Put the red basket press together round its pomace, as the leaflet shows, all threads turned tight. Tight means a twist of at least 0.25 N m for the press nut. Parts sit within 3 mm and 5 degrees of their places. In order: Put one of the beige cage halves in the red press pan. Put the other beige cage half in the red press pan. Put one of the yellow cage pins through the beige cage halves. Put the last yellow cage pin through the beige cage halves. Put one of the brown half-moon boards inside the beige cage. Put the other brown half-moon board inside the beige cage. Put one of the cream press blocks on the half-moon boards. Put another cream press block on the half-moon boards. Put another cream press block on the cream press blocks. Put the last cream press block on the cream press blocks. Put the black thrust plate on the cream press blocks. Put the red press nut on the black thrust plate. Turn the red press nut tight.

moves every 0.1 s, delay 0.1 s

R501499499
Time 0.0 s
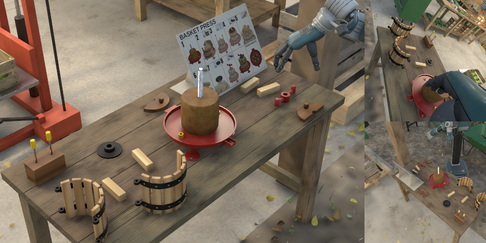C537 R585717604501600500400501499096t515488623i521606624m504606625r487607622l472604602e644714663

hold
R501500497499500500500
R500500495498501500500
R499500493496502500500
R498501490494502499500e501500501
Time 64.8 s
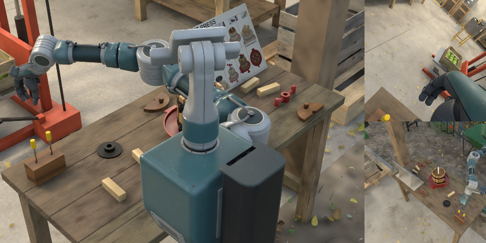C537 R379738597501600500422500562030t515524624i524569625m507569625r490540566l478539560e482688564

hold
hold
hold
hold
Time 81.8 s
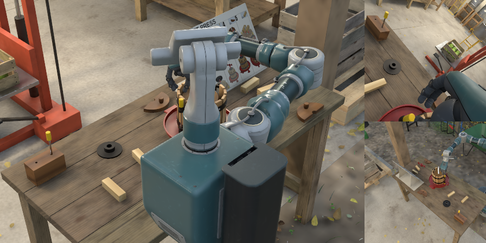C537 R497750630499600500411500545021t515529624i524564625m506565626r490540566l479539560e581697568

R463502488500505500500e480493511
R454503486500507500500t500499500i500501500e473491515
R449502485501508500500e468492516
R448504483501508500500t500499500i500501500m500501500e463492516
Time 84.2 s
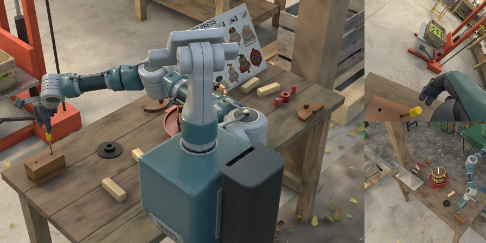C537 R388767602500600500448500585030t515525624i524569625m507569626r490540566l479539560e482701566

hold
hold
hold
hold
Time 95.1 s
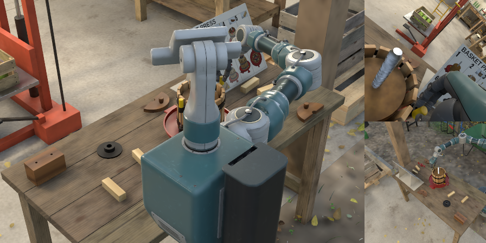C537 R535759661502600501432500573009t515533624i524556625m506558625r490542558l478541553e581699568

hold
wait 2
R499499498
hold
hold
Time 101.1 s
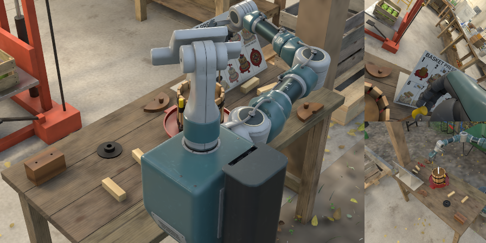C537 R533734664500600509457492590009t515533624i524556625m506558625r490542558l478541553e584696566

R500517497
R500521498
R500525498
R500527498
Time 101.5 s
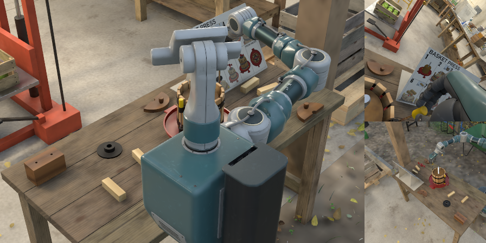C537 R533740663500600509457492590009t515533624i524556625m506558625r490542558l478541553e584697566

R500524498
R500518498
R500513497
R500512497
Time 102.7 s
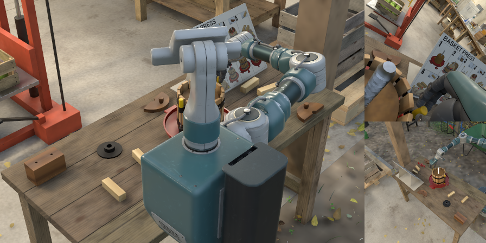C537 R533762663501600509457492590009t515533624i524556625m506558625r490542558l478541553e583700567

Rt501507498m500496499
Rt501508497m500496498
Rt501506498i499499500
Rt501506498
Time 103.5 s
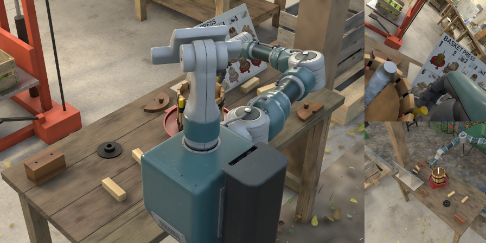C537 R532762664501600509457492590008t515533624i523556625m506557624r490542558l478541553e582699567

Rt500506498m500497499r500499500l501500500
R500499498
Rr500500501
Rr500500501l500499501
hold
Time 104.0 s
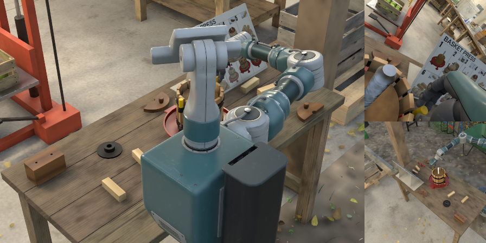C537 R532762664501600509457492590008t515533624i524556625m506558625r490542558l478541552e582699567

hold
R501499497
hold
R502499497
R501499497
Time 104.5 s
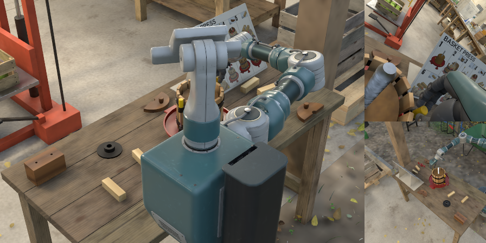C537 R532762664501600509457492590008t515533624i524556625m506558625r490542558l478540553e582699567

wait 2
Rt500504499i499498500m500497499
Rt500501500i500499500m500499500
Rt500499500i500501500m500501500
Rt500499500m500501500
Rt500498500i500502500m500502500
Rt500497500i500503500m500503500
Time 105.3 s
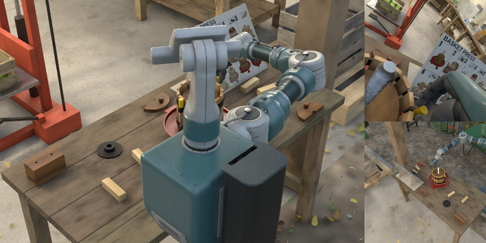C537 R532762664501600509457492590011t515532624i524557625m506559625r490542558l478540553e583699567

Rt500497500i500504500m500503500
Rt500499500m500503500
Ri500504500m500503500r500498503l501499502
Ri500503500r500497504l501498503
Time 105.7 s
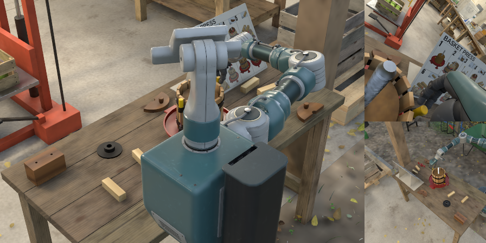C537 R533762664501600509457492590018t515529624i524561625m506563625r490542558l478540553e583699567

R500498498i500503500l501498503
R500493498t500499500r500500502l501499503
R500486498r500500502
R499479498r500500502
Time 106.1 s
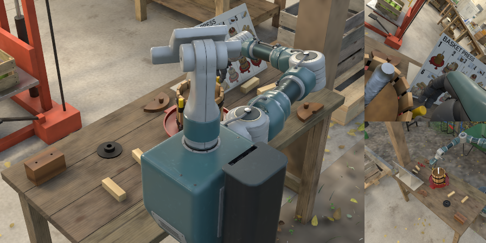C537 R533760664501600509457492590020t515529624i524565625m506564625r490539562l479538557e583699567

R499475498r500500502l500500501
R500477498
R500482498r500501502l500501501
R500489498
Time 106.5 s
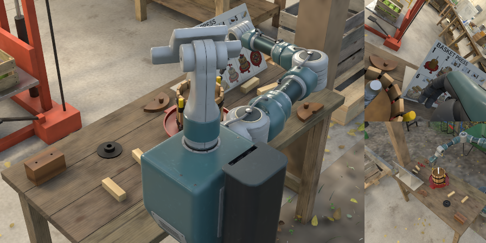C537 R533751664500600509457492590021t515529624i524565625m506564625r490539565l479538558e584698566

Rl500501501
hold
hold
R499497490t500499500i500501500m500502500
R498494479t500497500i500503500m500504500
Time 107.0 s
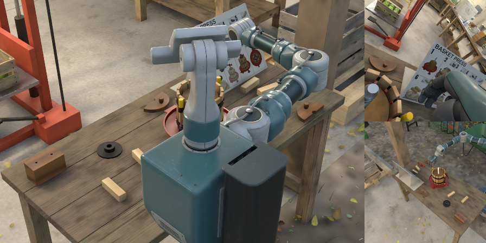C537 R533750664501600509457492590021t515529624i524565625m506564625r490540566l479539559e584697566

R498490467
R497488459t500497500i500503500m500503500
R496487456t500497500i500503500m500503500e522505479
R496488458t500497500i500503500
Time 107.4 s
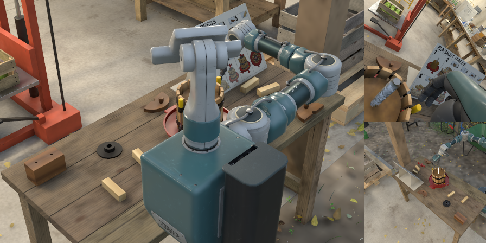C537 R532746651501600510457492590027t515526624i524568625m506568625r490540566l479539559e592698559

R498491467m500502500
R498493477
R498496487
hold
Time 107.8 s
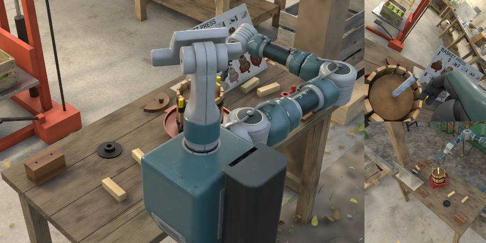C537 R530742637501600510457491590033t515523624i524571625m506571625r490540566l479539559e599699552

hold
hold
hold
B500496500
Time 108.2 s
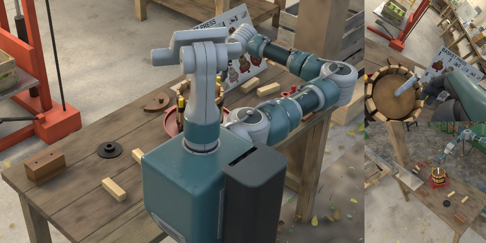C537 R530742636501600509457492590033t515523624i524571625m506571625r490540566l479539559e599699551

B500489500
B499481501
R502501500 B499474501
B499468502
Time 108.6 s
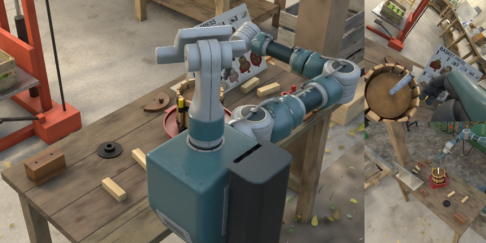C537 R534742640501600509456492590033t515523624i524571625m506571625r490540566l479539559e602699554

B499463502
B499460502
B499458501
B499457501
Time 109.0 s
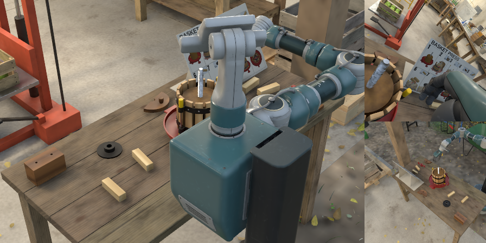C537 R545742651501600509456492589033t515523624i524571625m506571625r490540566l479539559e613699565

B499458502
B499460502
B499463501
B500467501
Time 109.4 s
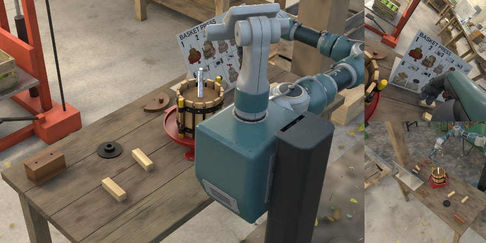C537 R558742664500600509456492589033t515523624i524571625m506571625r490540566l479539559e626699578

B500472501
B499479501
B499486501
B500493500
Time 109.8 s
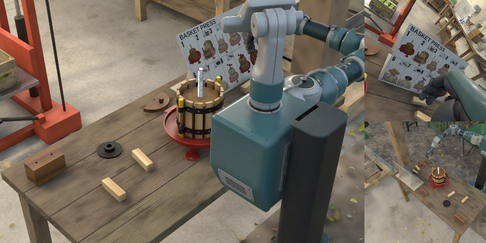C537 R565742671500600509455492589033t515523624i524571625m506571625r490540566l479539559e635699587

B501497500
B504495500
B508489500
B512483500
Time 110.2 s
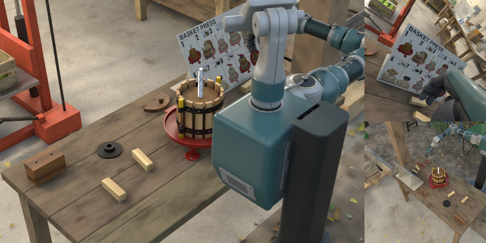C537 R566741673500600510455492589033t515523624i524571625m506571625r490540566l479539559e637699589

B516477500
B519472500
B521468500
B524465500
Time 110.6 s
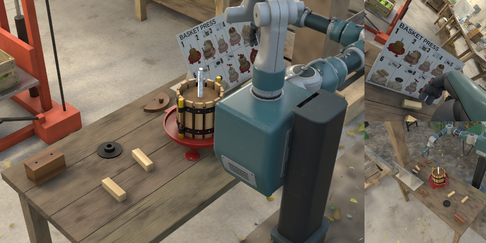C537 R569742686500600509455492589033t515523624i524571625m506571625r490540566l479539559e639699600

B526462500
B528460500
B530458500
B531456500
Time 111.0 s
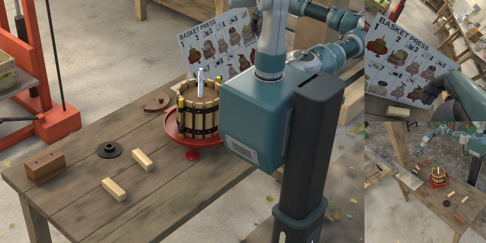C537 R572742704500600509455492589033t515523624i524571625m506571625r490540566l479539559e643699620

B532454500
B532454500
B531454500
B531455500
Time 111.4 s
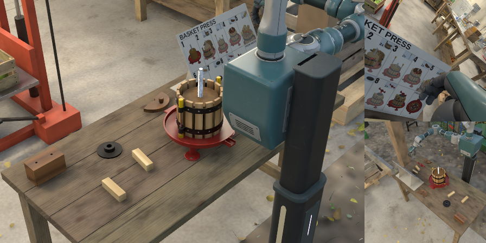C537 R577742731500600509455492589033t515523624i524571625m506571625r490540566l479539559e647699644

B530457500
B528459500
B526462500
B524465500
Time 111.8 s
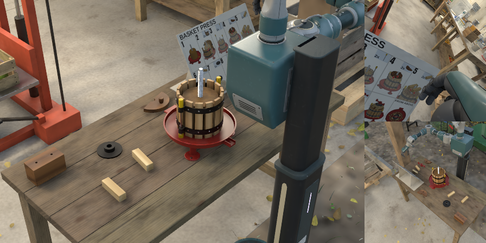C537 R582742753500600509455492589033t515523624i524571625m506571625r490540566l479539559e652699667

B522469500
B519473500
B516478500
B512483500
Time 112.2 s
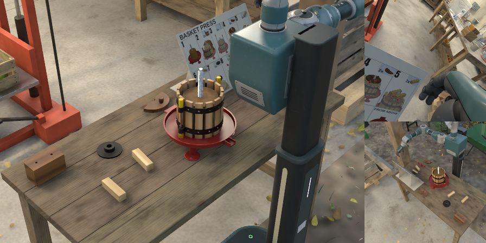C537 R585742769500600509455492589033t515523624i524571625m506571625r490540566l479539559e655699683

B508488500
B504493500
hold
hold
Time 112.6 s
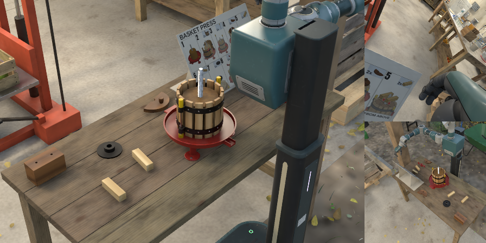C537 R586742774500600509455492589033t515523624i524571625m506571625r490540566l479539559e656699690

hold
hold
hold
R494502492500501500500
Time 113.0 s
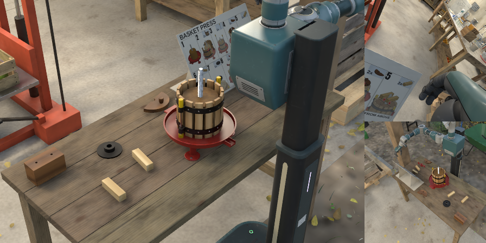C537 R586742774500600509455492589033t515523624i524571625m506571625r490540566l479539559e656699690

R486504482500502500500
R477507473500503500500
R470510466500504500500
R466511463499505500500
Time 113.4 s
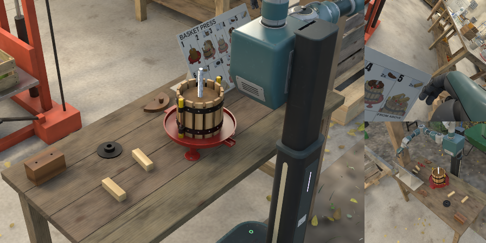C537 R578745766501600509459492591033t515523624i524571625m506571625r490540566l479539559e656699690

R466512461499505500500
R466512461499505500500
R466512461499505500500
R465512461499505501500
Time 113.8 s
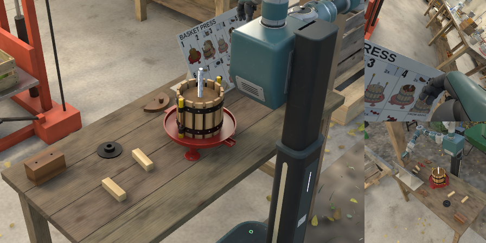C537 R565750752502600508465493593033t515523624i524571625m506571625r490540566l479539559e651699696

R465512461499505501500
R465511461499505500500
R465512461499505500500
R466512462499505500500e457500525
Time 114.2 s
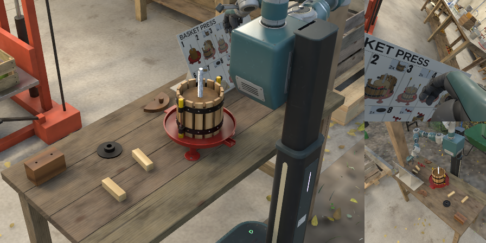C537 R547756733502600507473494596033t515523624i524571625m506571625r490540566l479539559e638700706

R466512462499505500500
R465511462499505500500
R465512461499505500500
R466511461499505501500
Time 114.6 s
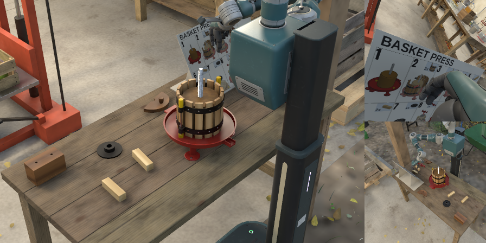C537 R532761717502600505480495598033t515523624i524571625m506571625r490540566l479539559e616702717

R466511462499506501500e440513506
R465512463499506500500e437512501
R463514465499506500500e438512496
R460518471499507500500e439505492
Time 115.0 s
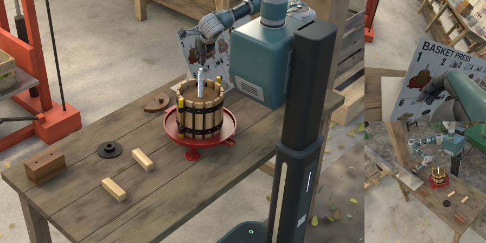C537 R516767701502600504489497599033t515523624i524571625m506571625r490540566l479539559e589708720

R458521479499508501500e441496488
R457524489499509501500e449501485
R458527498499509501500e460512484
R459529504499509501500e467518483
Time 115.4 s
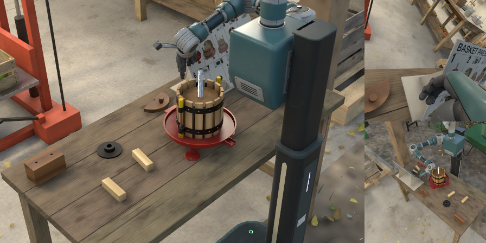C537 R497777694502600502502498600033t515523624i524571625m506571625r490540566l479539559e563709715

R460529507499509501500e469519481
R466533506499507501500e474521481
R474535505499505501500e481521483
R486530503500503501500e489518488
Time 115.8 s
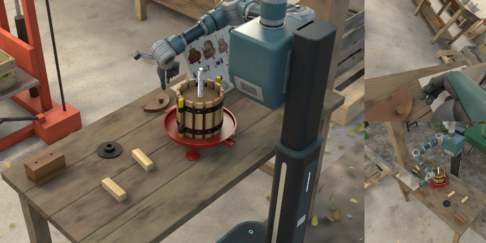C537 R481791697501600500515500599033t515523624i524571625m506571625r490540566l479539559e549717707

R496523500e496513493
R500512499
hold
R500500499
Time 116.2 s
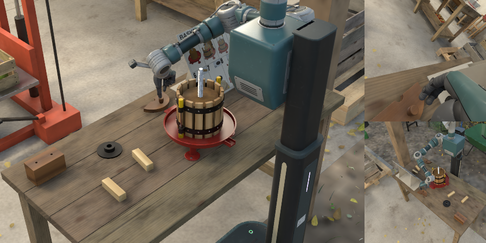C537 R479799698500600500517500599033t515523624i524571625m506571625r490540566l479539559e546723703

hold
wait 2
R500505502
R500510505500501501500
R500514504
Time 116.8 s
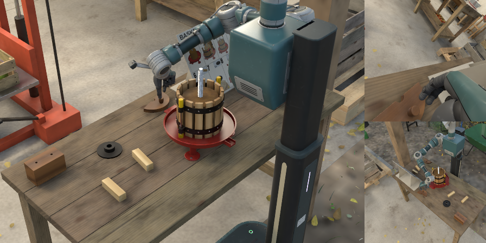C537 R479801699500600500517500599033t515523624i524571625m506571625r490540566l479539559e546723703

R500516502
R500516499
R500513499
R499507499
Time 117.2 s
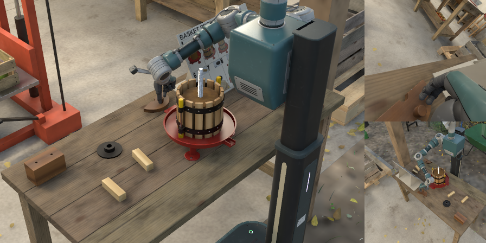C537 R479808700500600500517500598033t515523624i524571625m506571625r490540566l479539559e546727702

hold
hold
Rt500502500i500497500m500498500
Rt500504500i500495500m500495500
Ri500495500
